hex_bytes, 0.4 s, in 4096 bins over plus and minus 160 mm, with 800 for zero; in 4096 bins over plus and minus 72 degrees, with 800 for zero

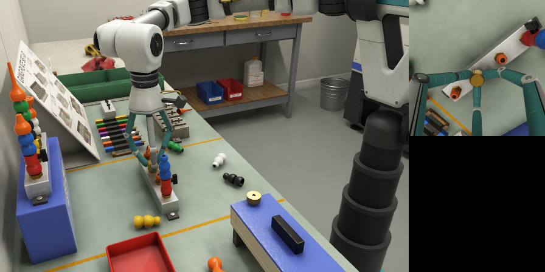R -131 455 719, 0 100 0, -72 0 -69, 19, tips 0 -16 198, 14 8 198, -14 8 199. Base. Camera 510, -1 47 88, 100 1 0

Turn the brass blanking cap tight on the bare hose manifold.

8037FF7FC8027FFD76F8C8007EB80280B8158087F07FE80B800800800
